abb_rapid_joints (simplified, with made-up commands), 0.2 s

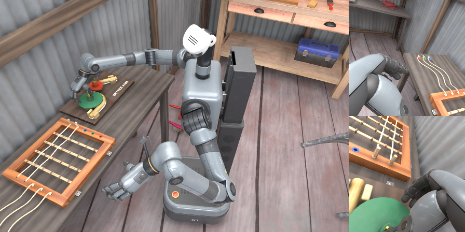R joints 61 40 -45 76 75 -65 -10, 705 -109 88, -2 -1 -100, 66 75 -2, 58, tips 32 -1 123, 26 73 124, 6 73 125, -13 40 66. L joints -29 39 78 133 -107 89 -109, 329 480 278, 70 -35 -62, -35 -93 12, 96, tips 17 13 122, 29 -106 123, 6 -107 125, -18 -107 121. Torso joints 542. Base. Camera 90 928 1077, 6 -69 -72, -100 -9 1
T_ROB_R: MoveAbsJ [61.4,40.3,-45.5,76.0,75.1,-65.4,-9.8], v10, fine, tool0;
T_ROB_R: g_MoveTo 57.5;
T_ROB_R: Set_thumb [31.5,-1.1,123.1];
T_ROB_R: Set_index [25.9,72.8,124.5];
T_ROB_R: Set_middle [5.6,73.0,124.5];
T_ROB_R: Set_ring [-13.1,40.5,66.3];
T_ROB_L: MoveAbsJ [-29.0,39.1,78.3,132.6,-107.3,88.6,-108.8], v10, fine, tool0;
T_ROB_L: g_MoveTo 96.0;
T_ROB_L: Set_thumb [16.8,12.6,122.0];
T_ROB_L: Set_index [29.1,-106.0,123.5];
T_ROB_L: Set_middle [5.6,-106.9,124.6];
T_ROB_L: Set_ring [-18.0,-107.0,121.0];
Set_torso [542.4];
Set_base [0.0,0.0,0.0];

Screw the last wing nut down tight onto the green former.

T_ROB_R: MoveAbsJ [61.9,41.4,-44.9,73.0,79.4,-65.4,-17.1], v80, fine, tool0;
T_ROB_R: g_MoveTo 17.6;
T_ROB_R: Set_thumb [18.5,40.9,119.1];
T_ROB_R: Set_index [25.8,72.9,124.4];
T_ROB_R: Set_ring [-13.3,40.7,66.2];
T_ROB_L: MoveAbsJ [-28.8,39.9,77.6,132.5,-107.9,88.6,-108.1], v20, fine, tool0;
Set_base [0.1,0.0,0.2];
